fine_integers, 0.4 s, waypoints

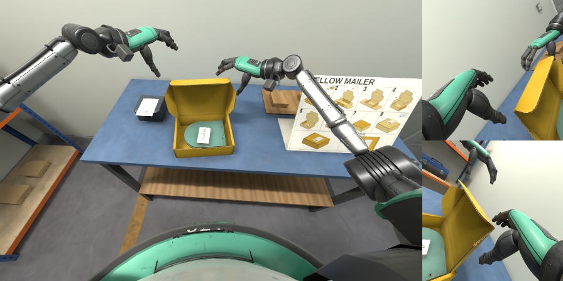R 610 -119 219, 32 42 -85, 52 67 53, 91, tips 15 -6 124, 21 100 126, 4 99 125, -13 100 122, -28 99 105. L 619 102 308, 37 -35 -86, -64 57 -51, 91, tips 15 6 124, 21 -99 125, 4 -100 125, -13 -100 122, -28 -99 105. Base. Head -5 52. Camera 98 -6 564, 58 -5 -82, -8 -100 0
60965,-11927,21861,9214,27063,7844,9053,1510,-599,12432,2102,9961,12556,368,9948,12541,-1281,9966,12156,-2786,9945,10494,61858,10182,30793,-11592,26014,-7161,9060,1478,601,12449,2124,-9942,12550,383,-9975,12511,-1277,-9958,12168,-2784,-9941,10499,0,0,0,-832,9000

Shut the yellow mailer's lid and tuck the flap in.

60999,-11945,21893,9212,27067,7841,9042,1517,-589,12436,2096,9955,12559,373,9967,12540,-1272,9937,12144,-2793,9878,10488,62158,11054,24011,-9154,27144,-7903,9028,1462,581,12453,2119,-9936,12552,437,-10014,12533,-1274,-9999,12162,-2790,-9977,10507,0,-3,0,-838,8999
